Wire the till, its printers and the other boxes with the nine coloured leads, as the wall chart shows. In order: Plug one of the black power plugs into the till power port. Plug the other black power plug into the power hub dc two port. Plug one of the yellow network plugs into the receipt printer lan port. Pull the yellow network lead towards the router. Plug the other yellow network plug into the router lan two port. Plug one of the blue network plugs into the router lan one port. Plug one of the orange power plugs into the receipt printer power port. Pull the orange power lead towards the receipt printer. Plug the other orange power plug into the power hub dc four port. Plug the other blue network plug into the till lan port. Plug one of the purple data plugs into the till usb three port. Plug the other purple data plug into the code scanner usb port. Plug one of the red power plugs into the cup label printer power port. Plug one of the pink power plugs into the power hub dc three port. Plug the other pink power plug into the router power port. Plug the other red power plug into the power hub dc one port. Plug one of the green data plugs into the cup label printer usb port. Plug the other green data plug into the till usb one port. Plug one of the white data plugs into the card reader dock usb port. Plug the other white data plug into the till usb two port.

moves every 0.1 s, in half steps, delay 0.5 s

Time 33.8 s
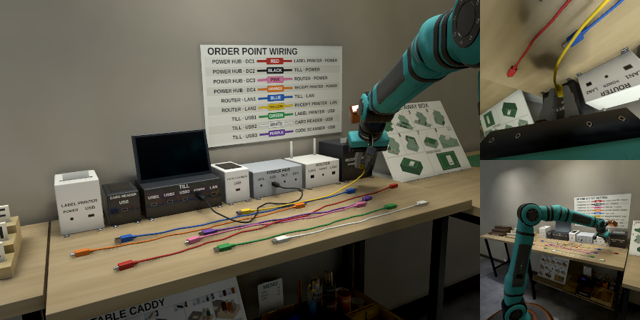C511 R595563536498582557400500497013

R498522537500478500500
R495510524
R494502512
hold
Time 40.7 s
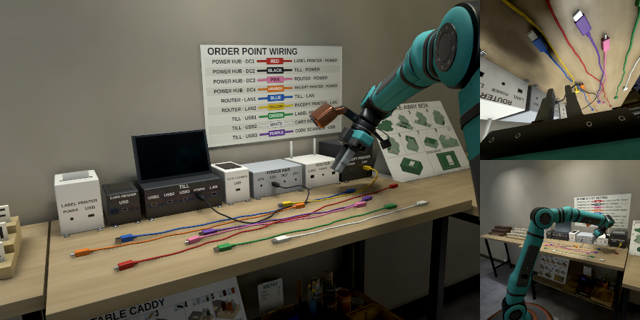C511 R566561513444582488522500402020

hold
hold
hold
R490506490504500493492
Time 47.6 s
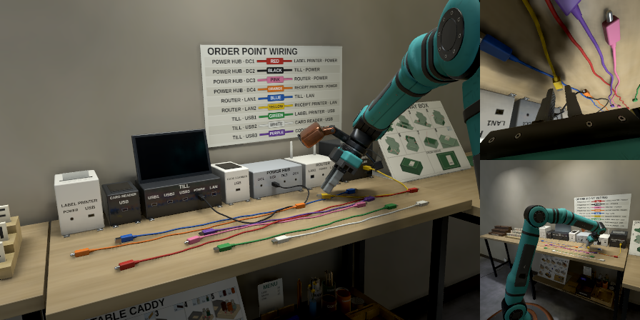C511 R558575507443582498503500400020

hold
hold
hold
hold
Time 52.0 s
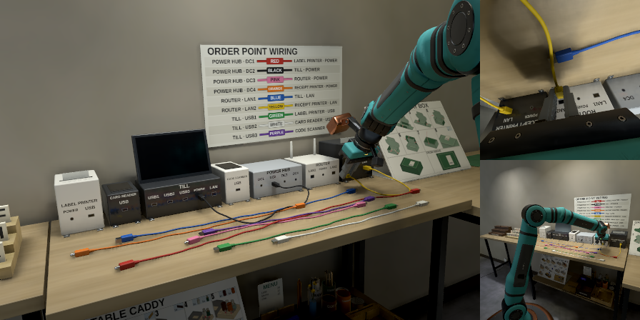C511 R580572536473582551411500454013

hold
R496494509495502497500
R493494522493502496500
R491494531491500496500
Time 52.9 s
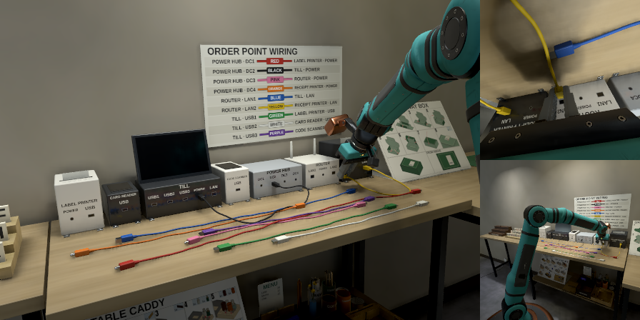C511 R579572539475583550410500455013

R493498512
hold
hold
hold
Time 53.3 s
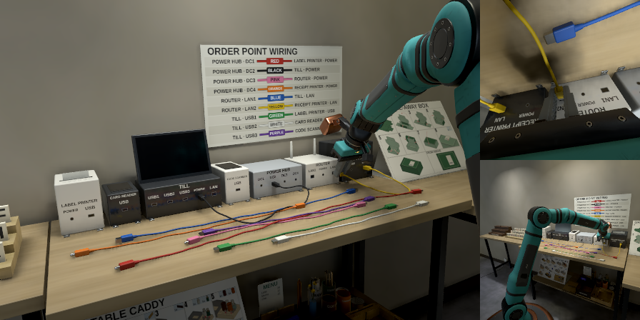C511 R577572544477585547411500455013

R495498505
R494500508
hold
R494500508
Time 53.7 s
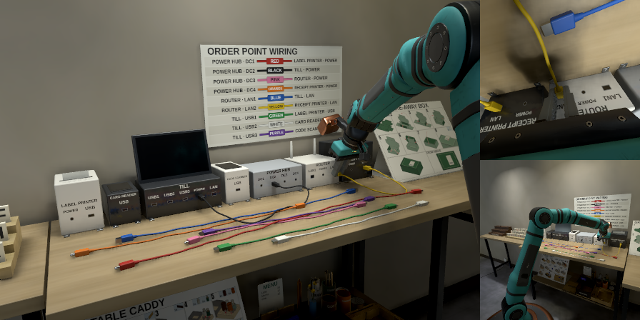C511 R576572546477586546411500455013

hold
hold
hold
hold
R495500505
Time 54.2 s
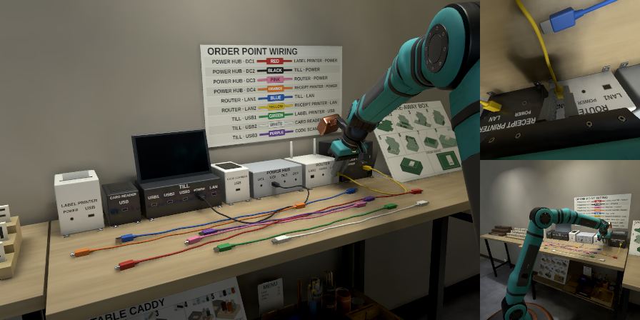C511 R576572546477585547410500455013

R494500508
R492500510
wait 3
R495498505
R498498500
R500496498
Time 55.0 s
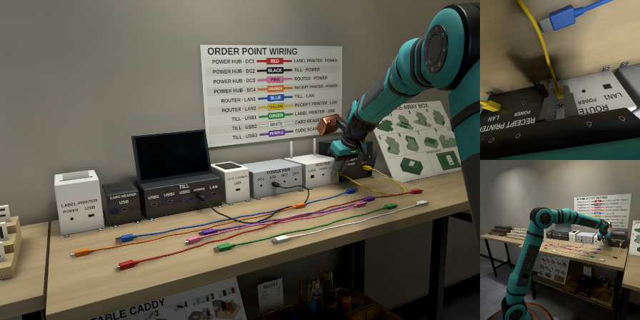C511 R576572547477586546411500455013

R499496494
R499496494
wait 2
R499494496500500500515
hold
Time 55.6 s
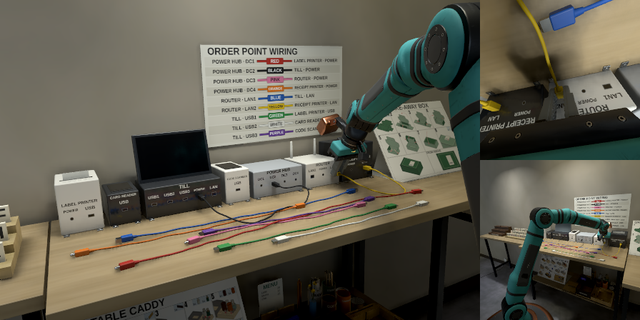C511 R576572547477585547410500455013

hold
R499498496
R501496496
R504482483500502502500
R511462467502506501492
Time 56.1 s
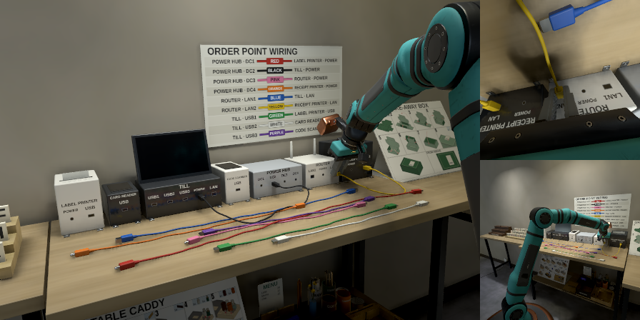C511 R575572547477585547410501456020

R516446445505516503500
R517438430509526502500
R515444431509536502500
R511458442509544502500
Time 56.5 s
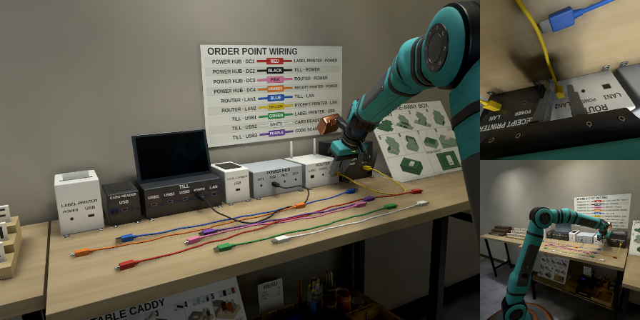C511 R576572546477585547410500456028

R507476459504548501500
R502490475502550501500
R500494484502550500500
R499496486502552500500
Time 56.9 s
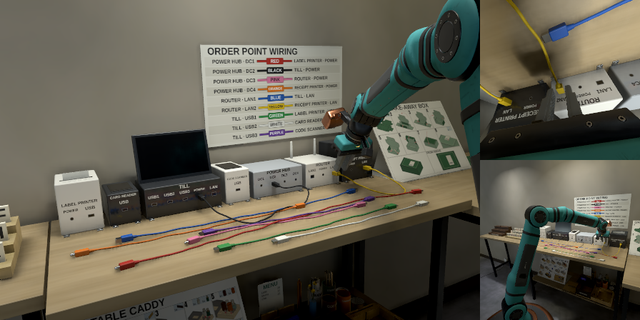C511 R578566540479584550408500462020

R499496486501552498500
R501496485500552500500
R499498486500552500500
R501498485500552500500
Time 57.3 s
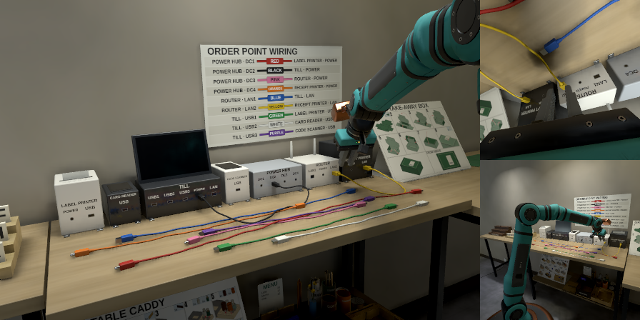C511 R580561533492582557401500486020

R499498486500552500500
R499496486500550498500
R499496486500550500500
R499496486500550498500
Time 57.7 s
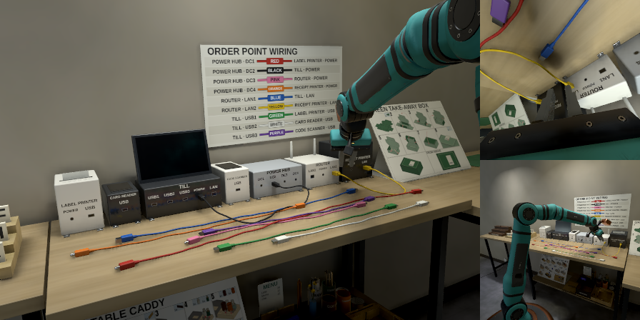C511 R580561531508582557401500513020

R500498484500552500500
R498500484500552500500
R498500484500552500500
R498504482500550498500
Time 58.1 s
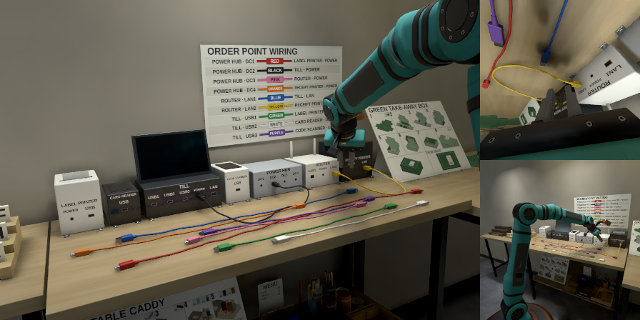C511 R580561529523582552409500540020

R499512476500550498500
R495522470500546498500
R497526470500538500500
R498524474500526500500
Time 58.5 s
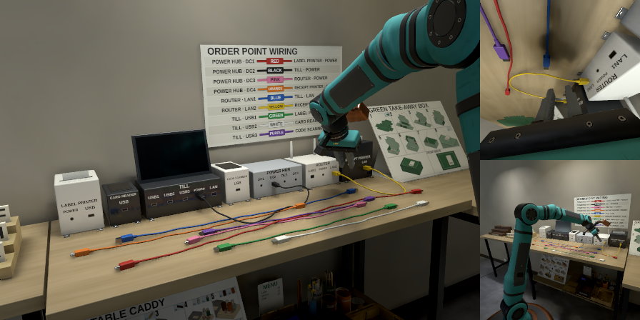C511 R580561527536582544423500564020

R498516482500516500500
hold
hold
hold
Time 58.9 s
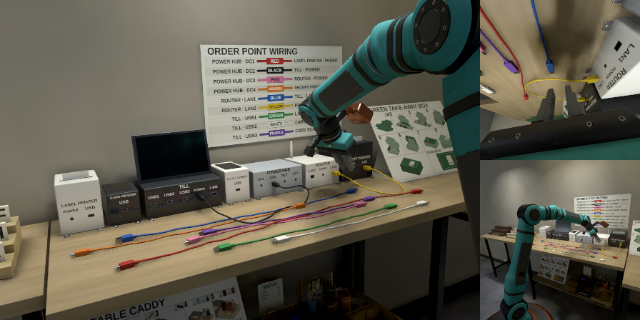C511 R579563523547582533443500582020

hold
R504512501500496500500
R509526502500492500500
R511540502500492500500
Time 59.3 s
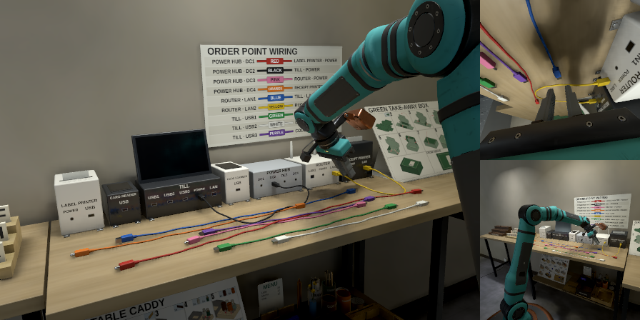C511 R579566520551582527454500589020

R508544500500492500500
R504544499
R502542500
R501536498
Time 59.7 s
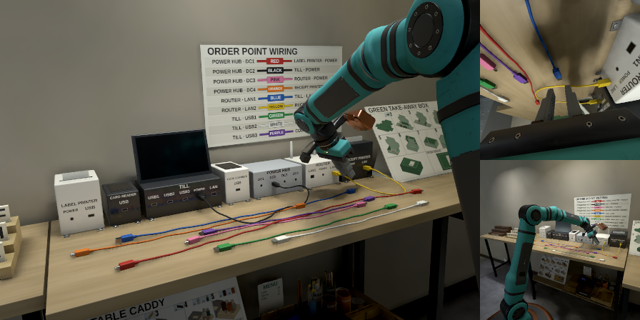C511 R579567520551582527453500588020

R500526498
R500514498
hold
hold
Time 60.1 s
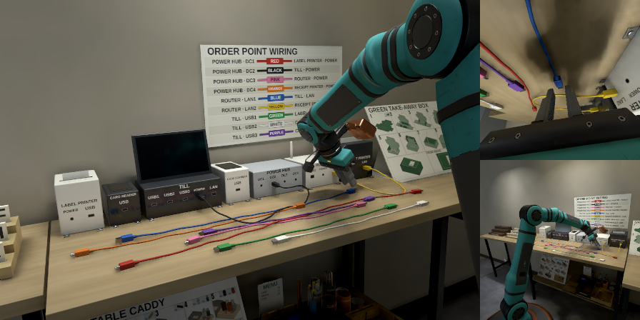C511 R580574521550582529450500586020

R500498498500500500479
hold
hold
hold
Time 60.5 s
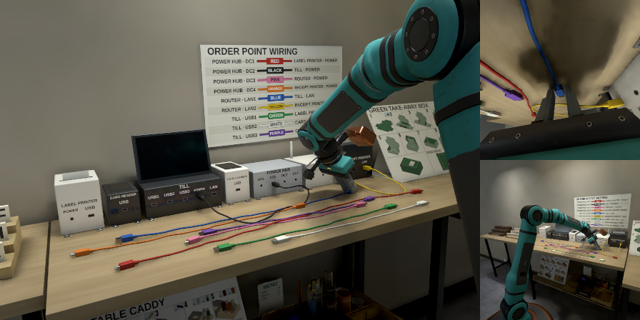C511 R581579521550582529450500586020

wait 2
R490492492
R478484487
R469466482500496500500
R465450483500488500500
R467434489500478500500
R470428495500466500500
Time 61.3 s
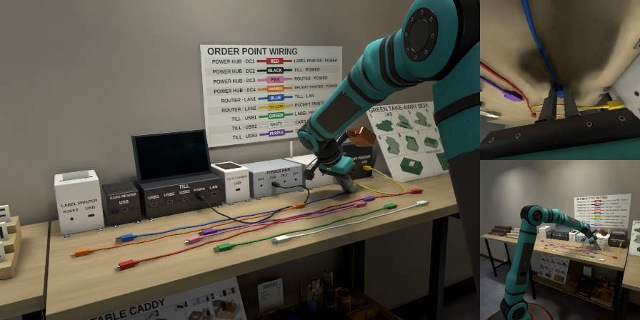C511 R581579521550582529450500586013

R475432498500458500500
R480448501500452502500
R484466502500450502500
R486480501502448501500
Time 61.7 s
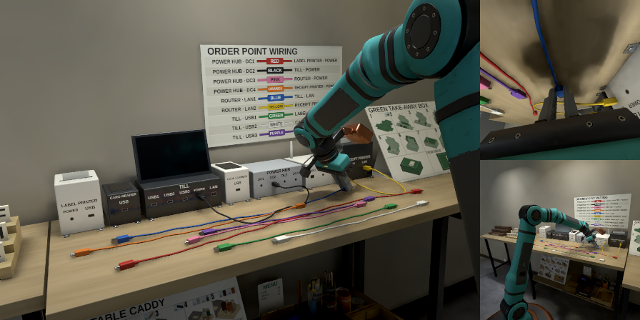C511 R577576519549582530448500585013

R488490501502448500500
R487492499502448500500
R488496501500448500500
R488496501500448502500
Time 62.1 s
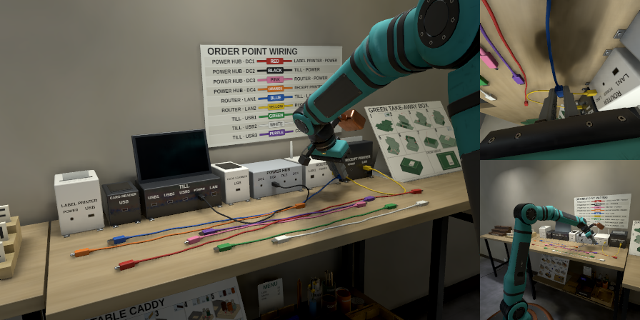C511 R572566519542582538432501573013

R490494500500448502500
R490496500502448501500
R489494498502448500500
R489494498502448500500
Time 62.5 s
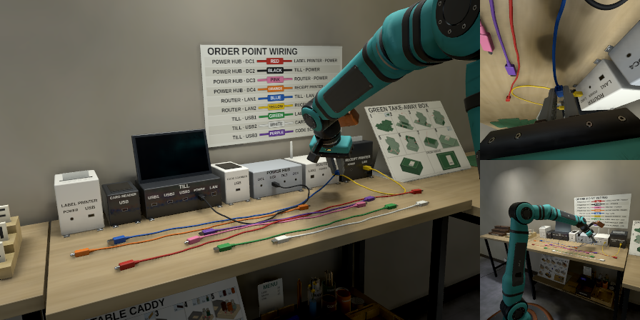C511 R570564519530582549414500551013

R487494499500448500500
R488496501500448500500
R486500503500448500500
R483508508500448502500
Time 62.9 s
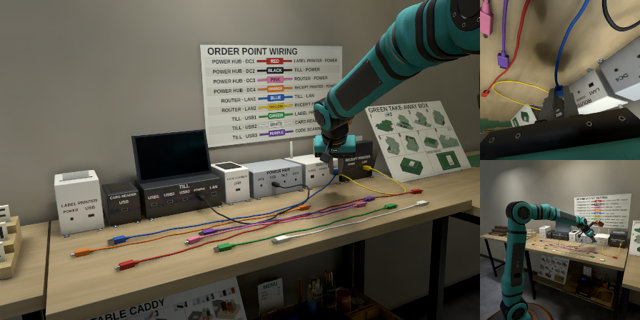C511 R569563519514582555403500525013

R477520516500448502500
R473534527500450502500
R469538534500458500500
R469534536500466500500
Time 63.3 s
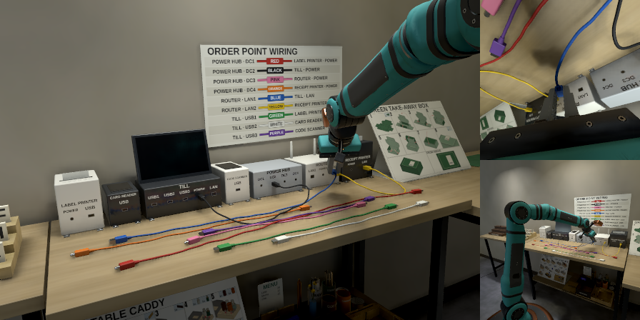C511 R567563520499582557400500497013

R476522530
R484510520
R493502512502496500500
hold
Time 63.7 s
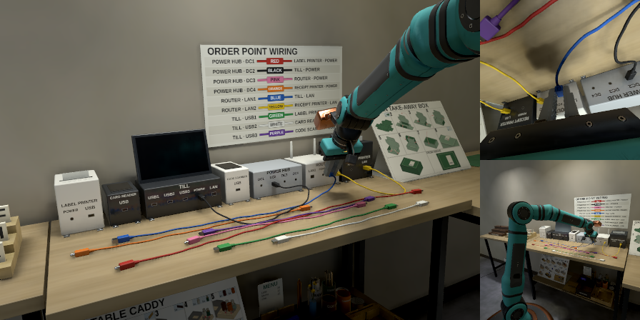C511 R564566522482582554405500470013

R498498500
hold
hold
R496498507
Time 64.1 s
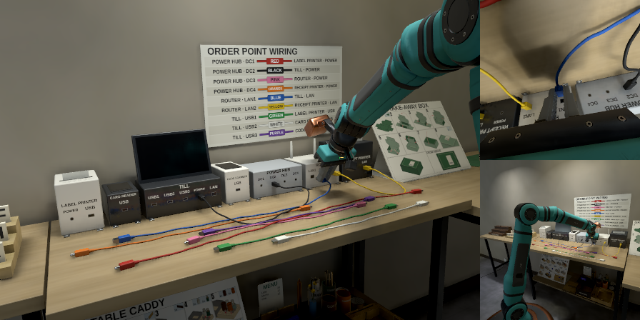C511 R560571527475582551410500456013

R492498518
R489498525498500500500
R490498527
R489494525
R488496521
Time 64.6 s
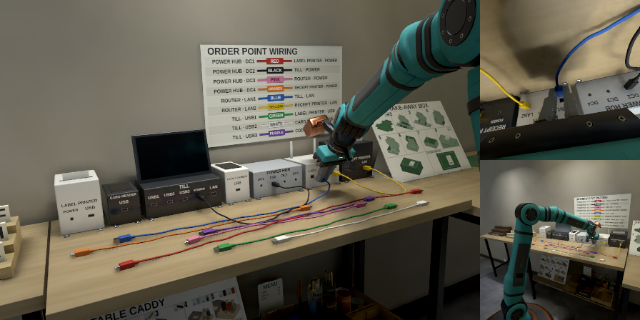C511 R559571528475582551411500455013

R487498522
R487500522
R487502522
R488502519
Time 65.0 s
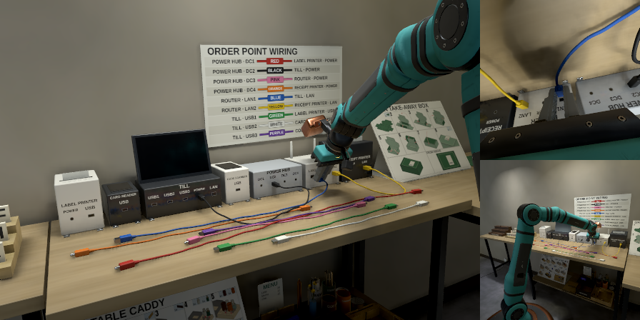C511 R558571531475582551411500455013

hold
R491502514
hold
hold
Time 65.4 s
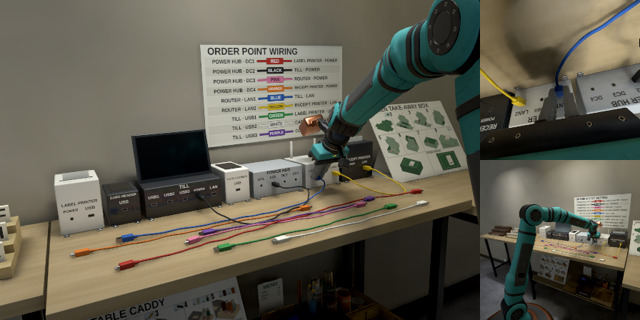C511 R557571535474582551410500455013

R491502512
R489504515504500501500
hold
hold
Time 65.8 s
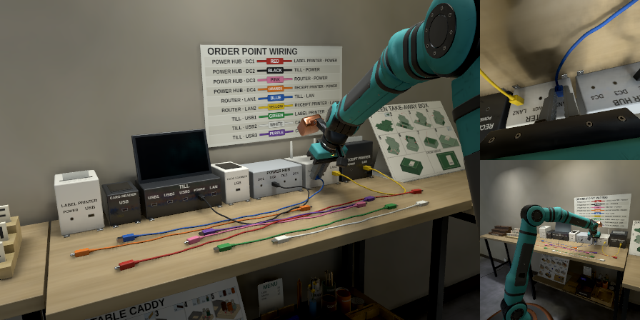C511 R556571536475583550411500455013

hold
R492502510
R495500503
R498500499
R499498496
hold
hold
R497498497
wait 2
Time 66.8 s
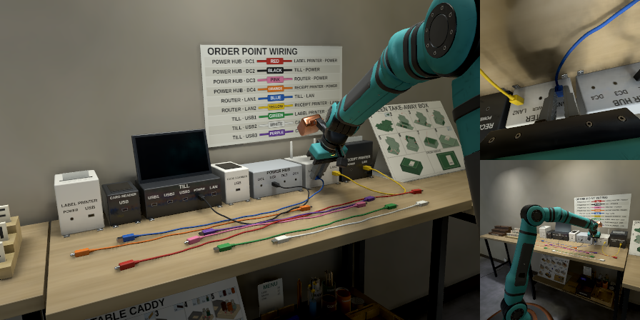C511 R556571536475583550411500455013

R497498497500498500515
hold
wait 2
R503488487500502500500
R506472474500506500500
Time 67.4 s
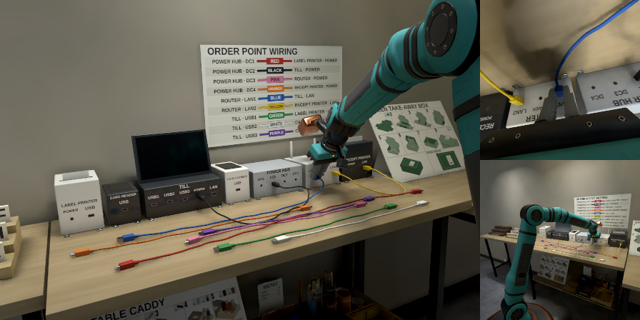C511 R556571536475582551410500456013

R508454453500512500490
R507444431500522500500
R500448420500532500500
R494456419500542500500
